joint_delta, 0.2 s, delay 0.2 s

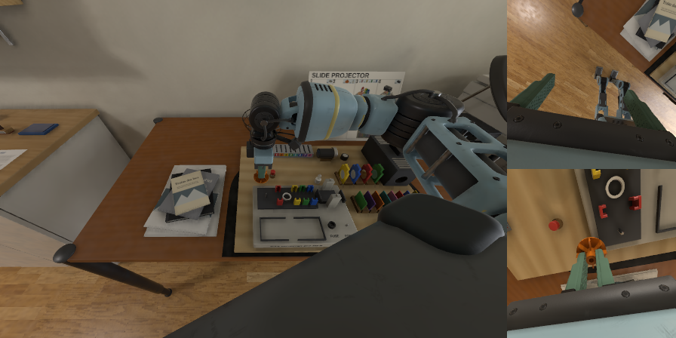R joints 113 43 -91 105 -93 88 -5, 500 -204 115, 2 0 -100, -91 41 -2, 15. L joints 150 58 -86 107 -60 115 -123, 397 304 401, 0 0 -100, 0 -100 0, 110. Torso joints 418. Base. Head -24 47. Camera 180 -33 519, 62 -28 -73, -41 -91 0

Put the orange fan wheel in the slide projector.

R500534500624500505735494 L502499501499500501500500 T499 B500500500
